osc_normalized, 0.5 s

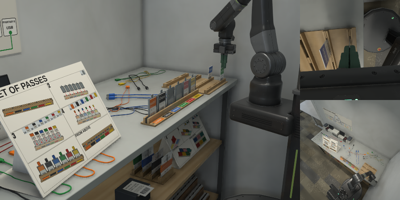R 381 -113 997, 0 0 -100, -96 -27 0, 1. Base. Camera -723 1481 1413, 69 -65 -31, -69 -73 0

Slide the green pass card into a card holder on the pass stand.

[-0.117, 0.313, 0.243, -0.002, 0.000, 0.012, 1.00, 0.000, 0.000, 0.000]
